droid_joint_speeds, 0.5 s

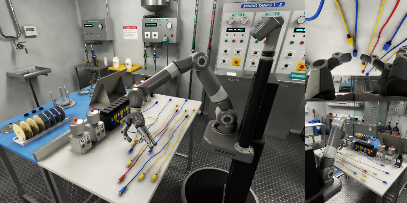R joints -11 26 29 96 -9 60 -166, 507 400 43, -6 34 -94, -100 -5 4, 23, tips 0 -25 158, 30 122 159, 0 22 160, -30 124 157. Torso joints 600. Base. Camera 48 1048 668, 41 -81 -42, -90 -45 -2

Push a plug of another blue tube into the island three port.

[-0.03, 0.09, 0.00, 0.05, 0.01, -0.16, 0.05, 0.89, 0.000, -0.005, -0.001, 0.000, 0.000, 0.000, 0.000, -0.001, -0.001, 0.000, 0.000, 0.002, 0.000, 0.000, 0.000, 0.000]
